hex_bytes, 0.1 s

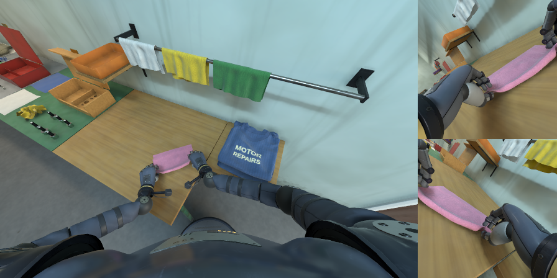R -100 728 369, -29 86 42, -38 -51 77, 11, tips 15 35 124, 21 61 125, 4 61 125, -13 60 122, -28 62 109. L -285 728 299, -5 86 51, 22 51 -83, 11, tips 15 -35 124, 21 -60 125, 4 -60 125, -12 -60 122, -28 -61 109. Base. Head -3 54. Camera 1553, 0 81 58, 100 0 0

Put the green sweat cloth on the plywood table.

80080080080D7FD800CC080580F7FD8007F48018008008008007F4800800800800800800800800800800CA480080080080080080080080080080080080080080D800800800800800800
